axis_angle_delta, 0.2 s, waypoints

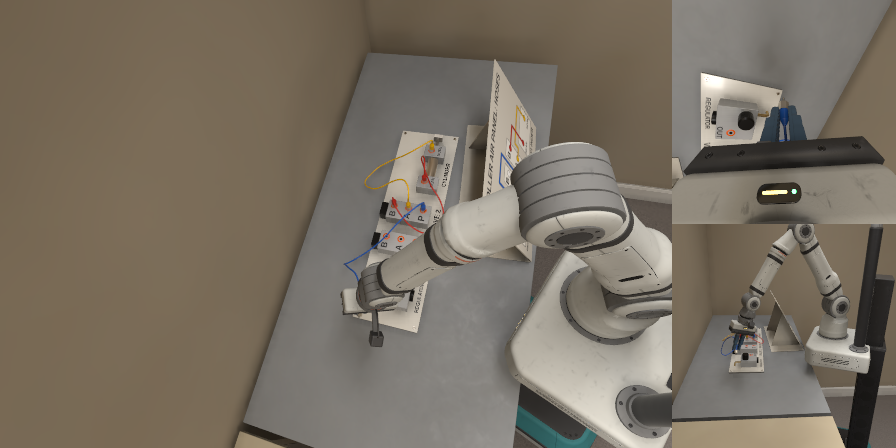R 468 299 991, 27 15 -95, 67 67 30, 12. Base. Camera 229 406 1940, 39 -23 -89, -78 -60 -19

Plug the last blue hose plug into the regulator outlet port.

position: -0.5 -2.4 0.1; rotation: -0.82 -0.47 0.32 9.4; gripper: 0.0
